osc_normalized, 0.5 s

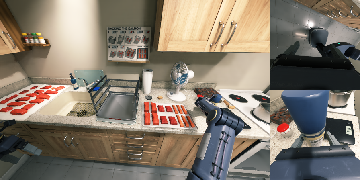R 550 -765 268, 21 -86 -47, -97 -23 0, 80. L 312 447 337, 0 -34 -94, 0 -94 34, 110. Base. Head -8 32. Camera 61 -13 807, 84 -12 -53, -14 -99 0

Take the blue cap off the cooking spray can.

[0.000, -0.004, 0.000, 0.002, 0.004, -0.002, 0.27, 0.000, 0.000, 0.000, 0.000, 0.000, 0.000, -1.00, 0.000, 0.000, 0.000, 0.000, 0.000]
